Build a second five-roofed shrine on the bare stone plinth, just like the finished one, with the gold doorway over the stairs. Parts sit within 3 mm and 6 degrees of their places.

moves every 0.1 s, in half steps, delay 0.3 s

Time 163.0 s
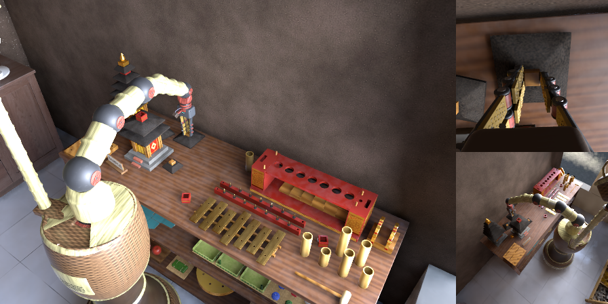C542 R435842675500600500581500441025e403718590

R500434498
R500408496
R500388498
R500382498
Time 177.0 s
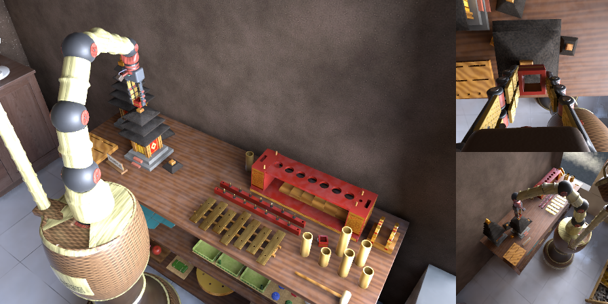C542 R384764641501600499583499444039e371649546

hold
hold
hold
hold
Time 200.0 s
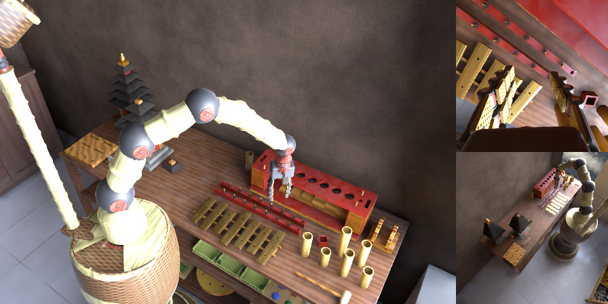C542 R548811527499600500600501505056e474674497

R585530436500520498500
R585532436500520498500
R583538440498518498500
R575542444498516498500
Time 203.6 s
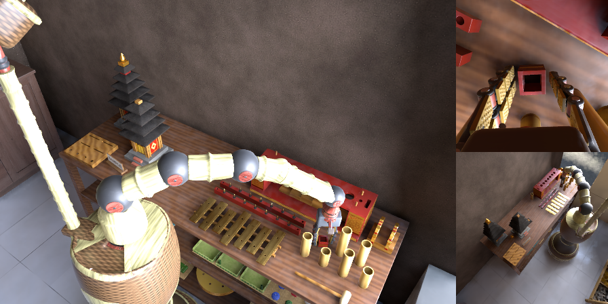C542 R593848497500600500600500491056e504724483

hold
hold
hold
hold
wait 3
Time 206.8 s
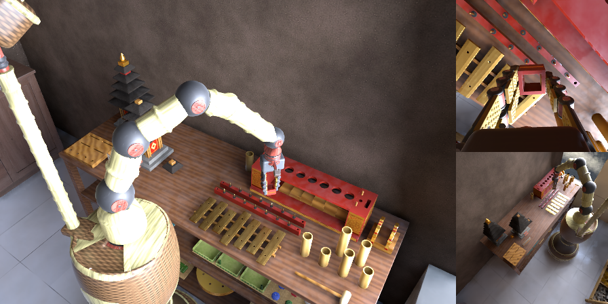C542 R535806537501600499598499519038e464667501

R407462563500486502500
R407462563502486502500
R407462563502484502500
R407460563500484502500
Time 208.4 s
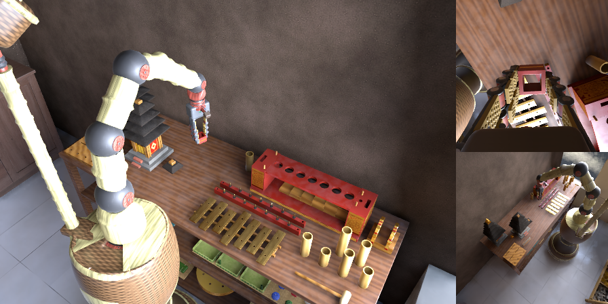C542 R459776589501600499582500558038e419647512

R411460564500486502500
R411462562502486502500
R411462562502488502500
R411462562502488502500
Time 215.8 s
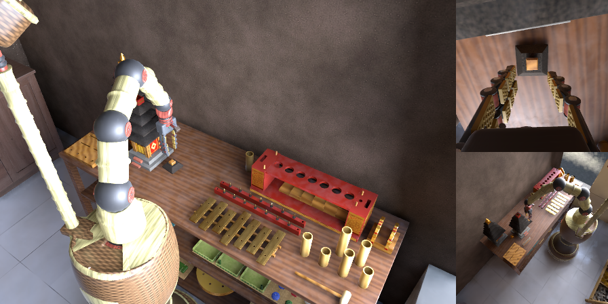C542 R418824617500600500566500575051e409674547

R500496496
hold
R502500498500500500493
R502518498500502500500
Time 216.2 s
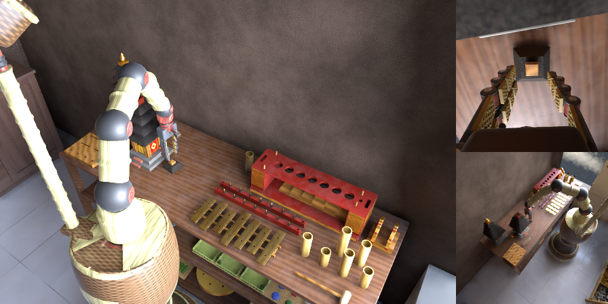C542 R418830617500600500566500575051e409679550

R502540498
R500550496
R500544498
R500530498
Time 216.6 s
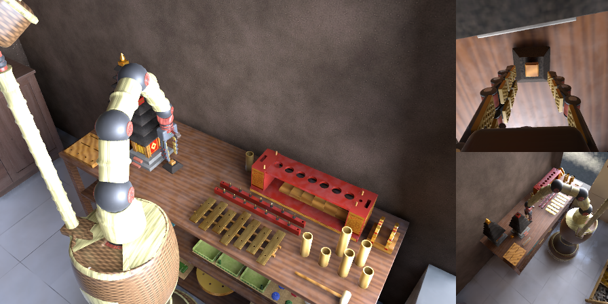C542 R418833617500600500567500574049e409680551

R502518498
R502506496
hold
hold
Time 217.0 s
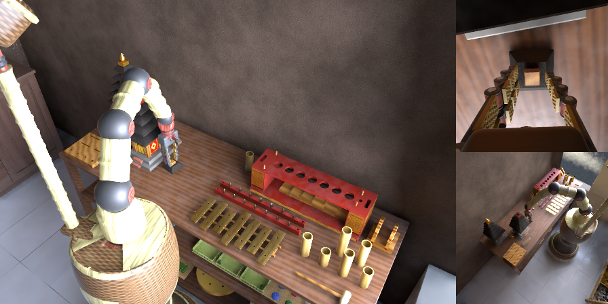C542 R418842617500600500567500574044e410687555

hold
R500496498500500500473
hold
hold
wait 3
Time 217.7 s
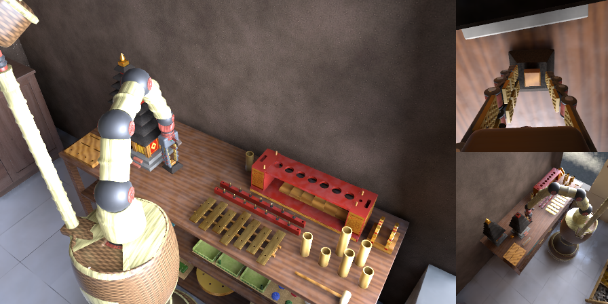C542 R418842617500600500567500574044e410688555

hold
hold
hold
hold
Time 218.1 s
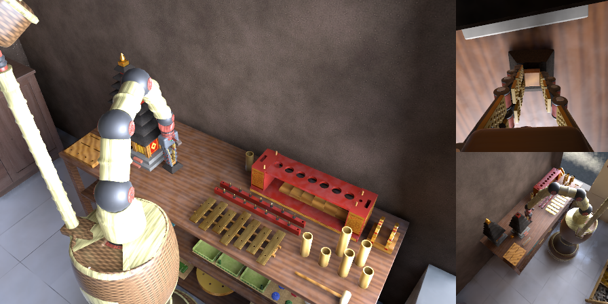C542 R418842617500600500567500574025e410688555

R500494498
R500476498
R502454498
R502422498
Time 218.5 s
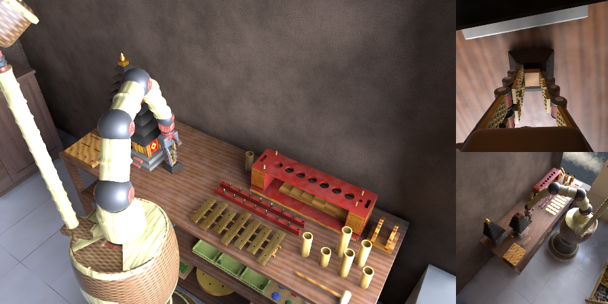C542 R418842617500600500567500574025e410688555

R500402498
R500388498500498500500
R500386498
R502384498498496500500
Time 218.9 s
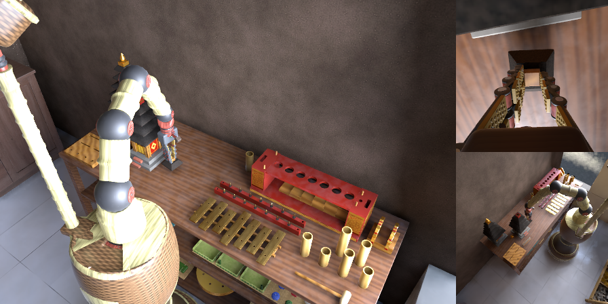C542 R418834617500600500567500574025e409682552

R502384500498496500500
R500386498500496500500
R500384498500496500500
R500384496498496500500
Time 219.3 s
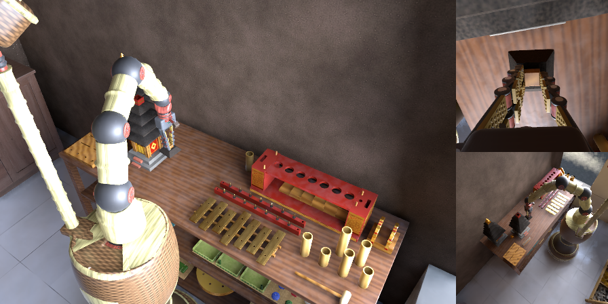C542 R418811617500600501566499575025e408668542

R500384498498496500500
R500386500
R496384502500496500500
R488386507
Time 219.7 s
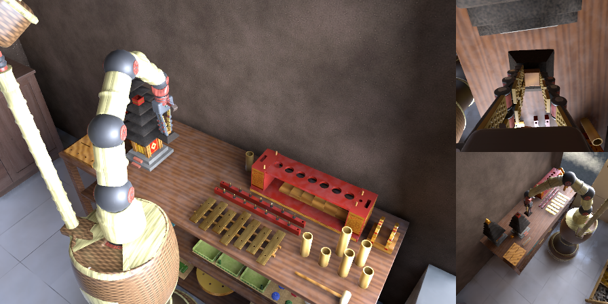C542 R418788617501600501564499577025e406657532

R477390515500496500500
R459402528498496502500
R444416541498496502500
R429438550500496500500
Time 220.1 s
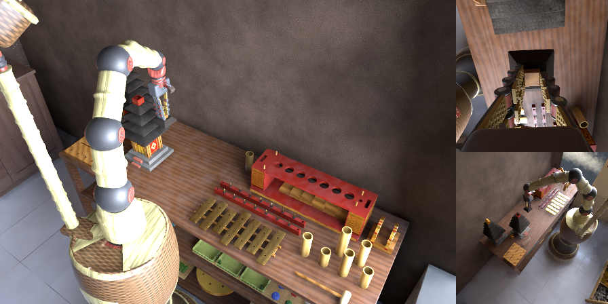C542 R417765618501600501562499579025e404649523

R419456556500496500500
R413464558500496500500
R415468558502496502500
R427484548
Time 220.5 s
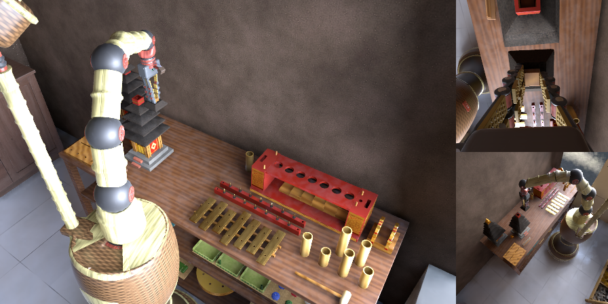C542 R406747626501600500560500580025e400648525

R444500537502498502500
R467518520
R488526507
R500520498
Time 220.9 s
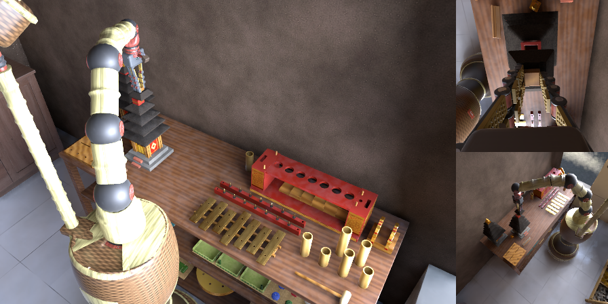C542 R388742638501600500558500582025e394653534

R502506496
hold
hold
hold
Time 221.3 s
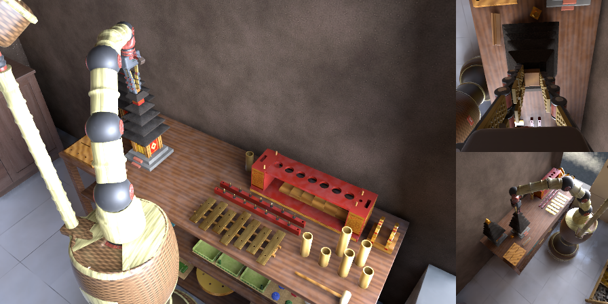C542 R384747642500600500557500582025e392656538

R500500498
R500502496
R500506496
R502506496
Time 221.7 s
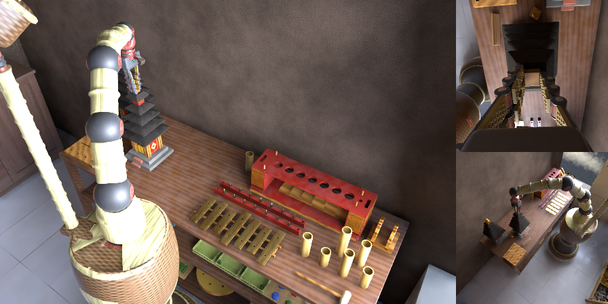C542 R384747642500600500557500582025e392656538

R502506496
R502506496
R500508496
R500506496
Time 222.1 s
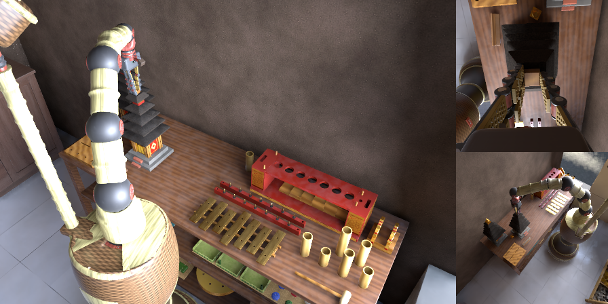C542 R383749642500600500557500582025e392657538

R502502496
hold
hold
hold
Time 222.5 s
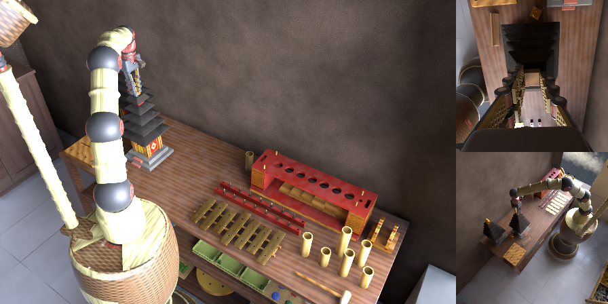C542 R383751642500600500557500582025e392657538

R500500498500500500515
R500498496
hold
hold
hold
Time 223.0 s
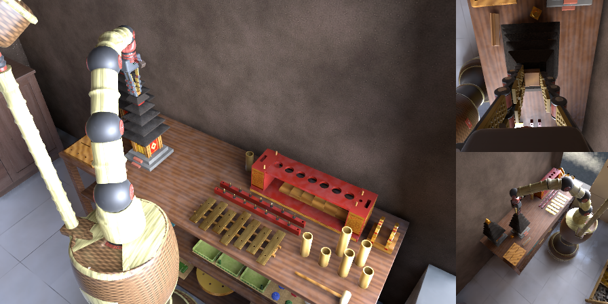C542 R383751642500600500557500582025e392657539

hold
hold
hold
hold
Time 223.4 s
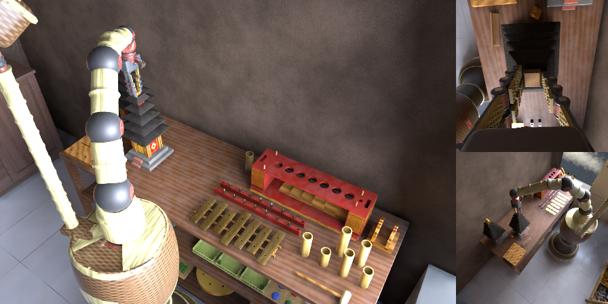C542 R383751642500600500557500582035e392657539

hold
R496474504500500500507
R487450511
R473436523500498500500
R462442532500494498500
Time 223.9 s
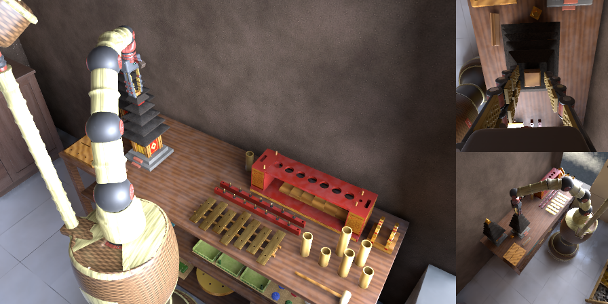C542 R383751642500600500557500582040e392657538

R454472538498490498500
R454508536498486496500
R452550532498478496500
R451574527498472494500
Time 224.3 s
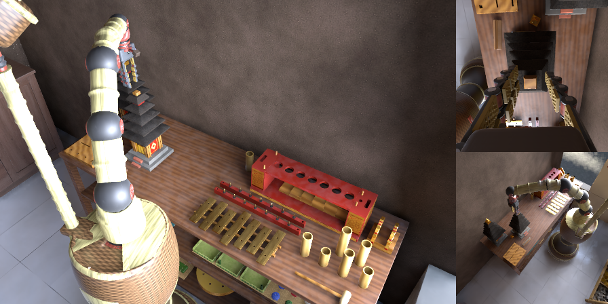C542 R377739648501600500555499584047e389659542

R451590522496468494500
R455592520498466492500
R459596518498466492500
R463596514500464492500
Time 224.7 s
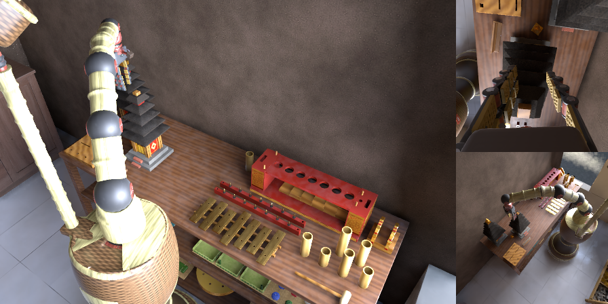C542 R366751655505600498540500592047e383669551

R465598512500464492500
R467596512500464492500
R467598512500464492500
R471600513502464492500
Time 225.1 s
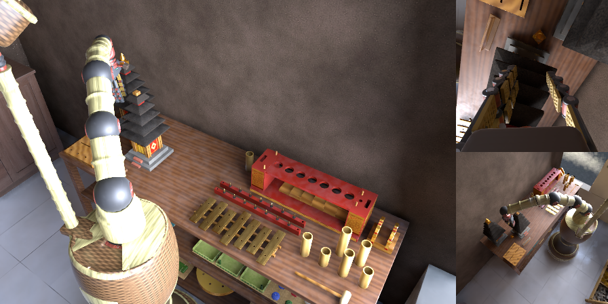C542 R358772659512599498516500599047e376681559

R475600511502464492500
R484602509502464492500
R494604506502466492500
R504604502504468492500
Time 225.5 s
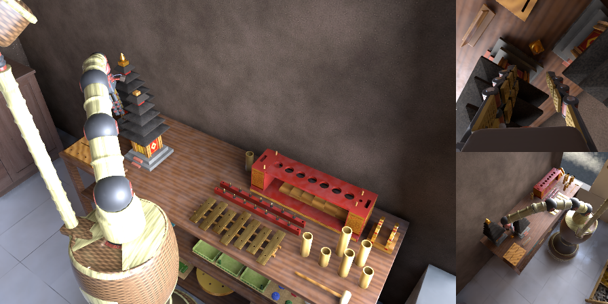C542 R351793662518598501490500599047e369693563

R514600499504470494500
R520590497504474494500
R520568499504482496500
R514546501504488498500
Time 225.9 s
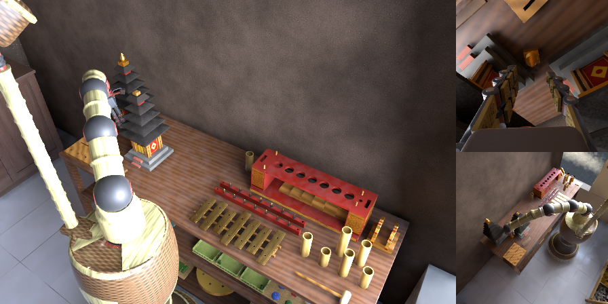C542 R350816664523597507466501594047e365704567

R508522498
hold
R500492498
hold
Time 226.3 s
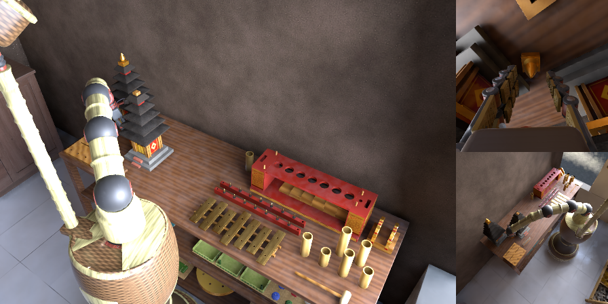C542 R353830664524596512455500589047e365710568

hold
hold
R508526498
R516554501500498500500
R520574501
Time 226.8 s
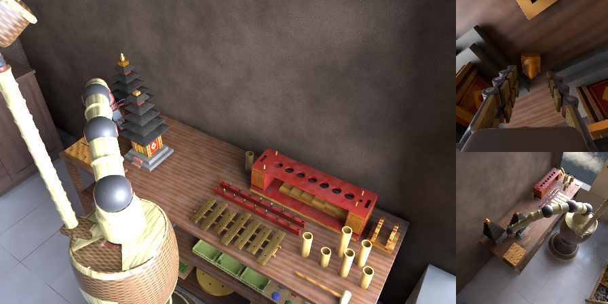C542 R353830664524596512455500589047e365711568

R518566505
R514550503
R510528501
R506508498
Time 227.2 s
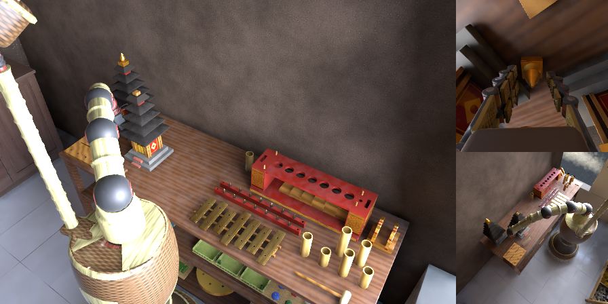C542 R355840665524596512454500589047e366718570

hold
hold
R500496498
R500496498500500500483
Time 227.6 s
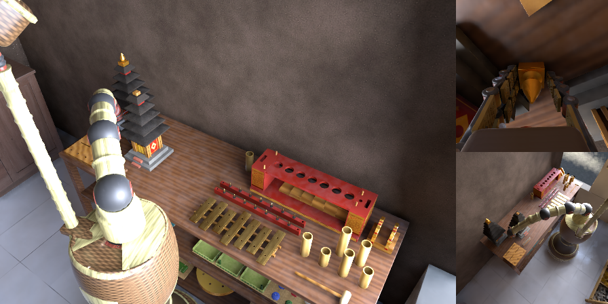C542 R357848666524596512454500589047e367724572

hold
hold
R502496496
hold
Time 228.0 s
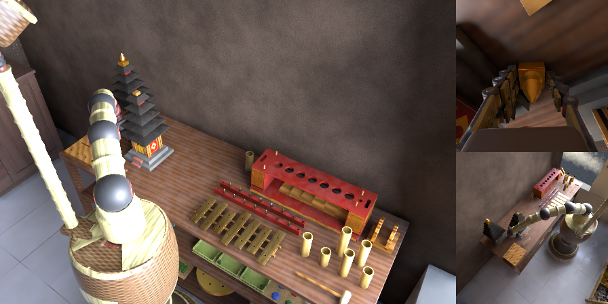C542 R357848666524596512454500589047e367724572

hold
hold
hold
R500494496
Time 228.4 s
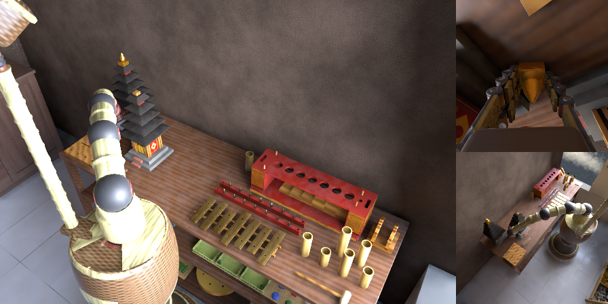C542 R357848666524596512454500589039e367724572

R496478496
R492456494502502500500
R486424495502510500500
R482406493500516500500
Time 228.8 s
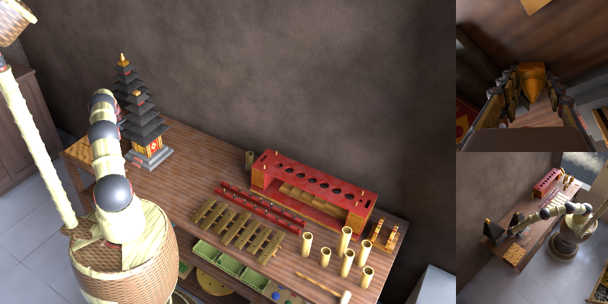C542 R357848666524596512454500589039e367724572

R478392499498520500500
R480390501498522500500
R482388505498526500500
R484388505500528500500
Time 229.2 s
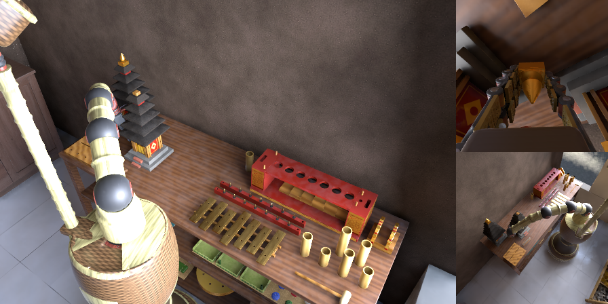C542 R354835666524596512459499591039e366715569

R488388501500528500500
R496386498500528500500
R506386492498528500500
R515388487500530500500
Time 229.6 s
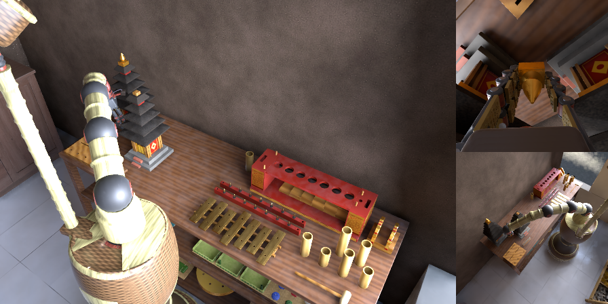C542 R350813667526596507476500597039e364708568

R521388481500530500500
R525390477500530500500
R531392474498530500500
R535396472498530500500
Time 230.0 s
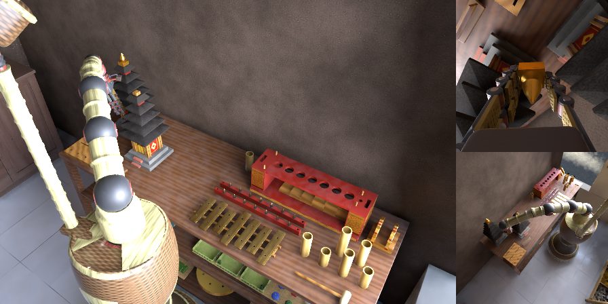C542 R350791666527596501496500600039e365700567

R540398470498530500500
R544400466500530498500
R546402464500530498500
R546402462500528500500
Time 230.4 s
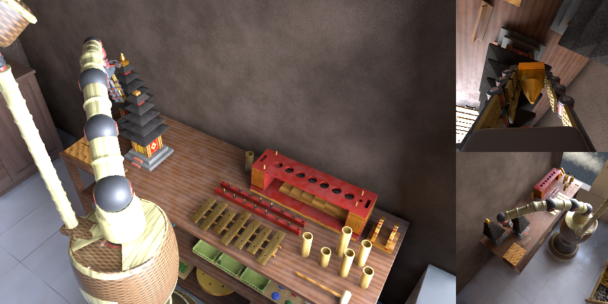C542 R356769662526596496518500598039e369690564

R550406461498526500500
R554412459498524500500
R554434459498520500500
R552460459500518500500
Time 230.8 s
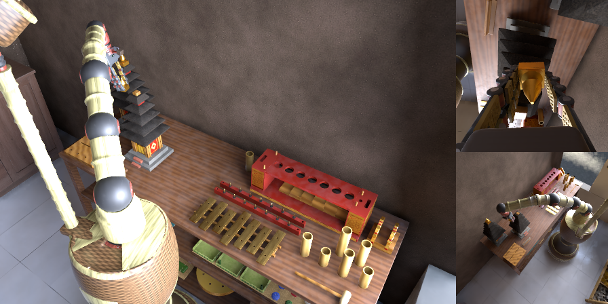C542 R365749656525596491538499592039e374680559

R548500458500516500500
R542528462500512498500
R531542472498508498500
R519536483
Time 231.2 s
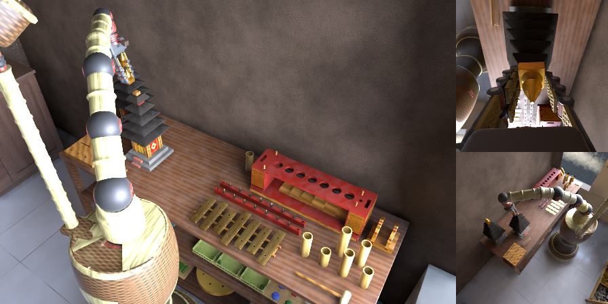C542 R376736648523596487552500586039e381670553

R509520490
R504504494
hold
hold
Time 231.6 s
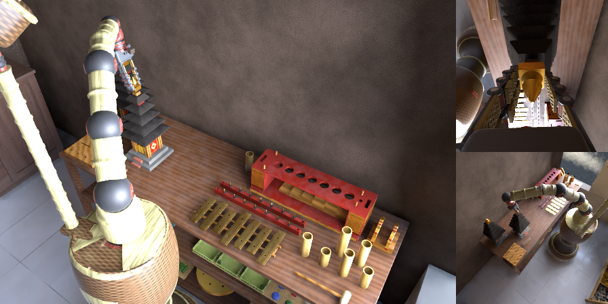C542 R383743642523596484557500582039e384666549

hold
hold
hold
R500502496502500502500
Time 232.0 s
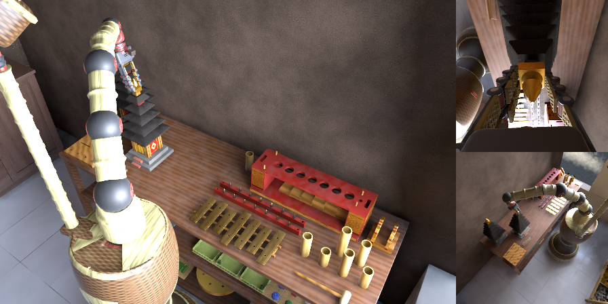C542 R383744642523596485557500582039e384665549

R500506496
R502506496
R502506498
R502508498
R500508496
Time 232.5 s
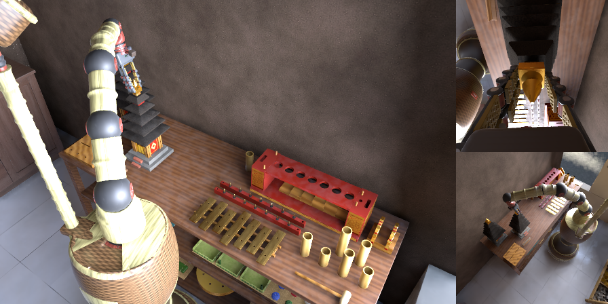C542 R383745642522596485557500582039e385665548

R500506496
R500506496
R502508496
R502506496
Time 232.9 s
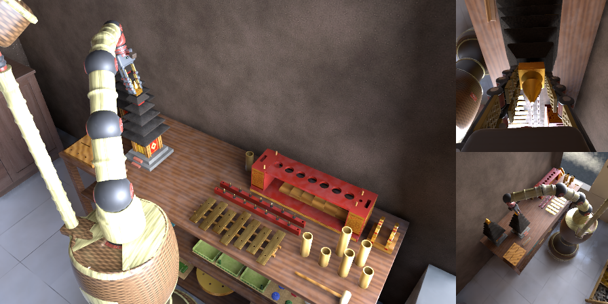C542 R383748642522596485557500582039e385666549

hold
hold
R502500496500500500515
hold
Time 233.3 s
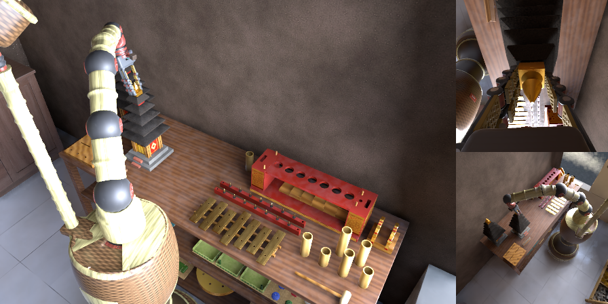C542 R383749642522596485557500582039e385666549

hold
hold
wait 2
R500494496
hold
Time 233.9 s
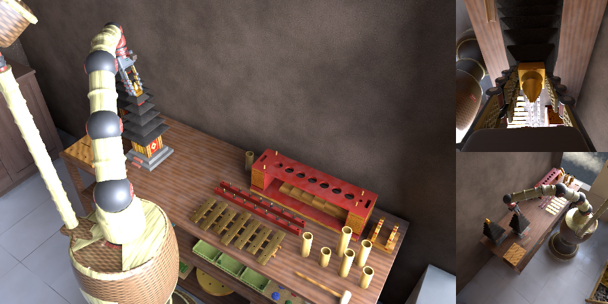C542 R383750642522596485557500582043e385666549

hold
hold
R502470496500500500540
R502442496500500500540
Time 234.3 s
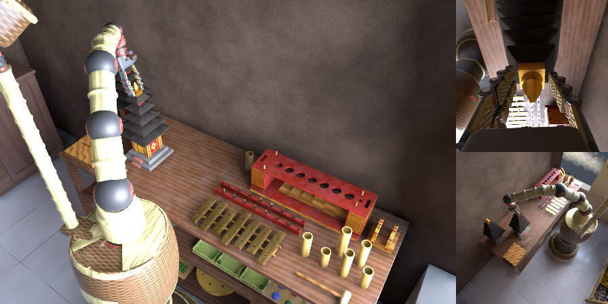C542 R383749642522596485557500582054e385666549

R502420496500500500540
R500420492500500500540
R503432476500500500540
R504446456500500500540
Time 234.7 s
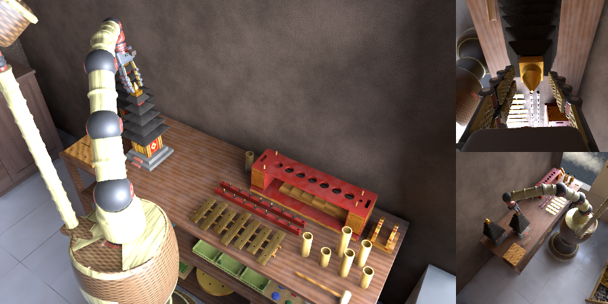C542 R383742642522596485557500582056e385665548

R508458430500500500536
R509462410
R509468400
R507472400
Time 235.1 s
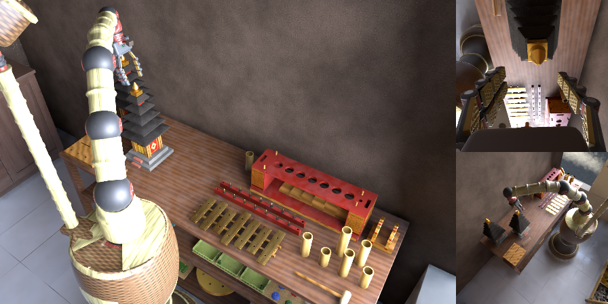C542 R383730637522596485557500582087e385660544

R507480412
R506486428
R504492458
R503494484
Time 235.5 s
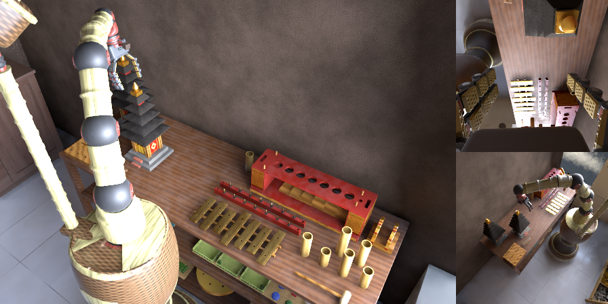C542 R385724617522597486557499582110e388647525

hold
hold
hold
hold
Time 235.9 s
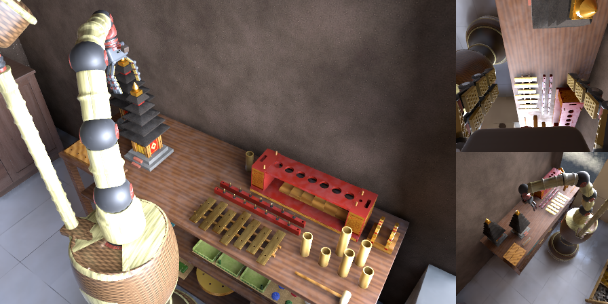C542 R386723610522596485557500582110e389642517

hold
hold
hold
hold
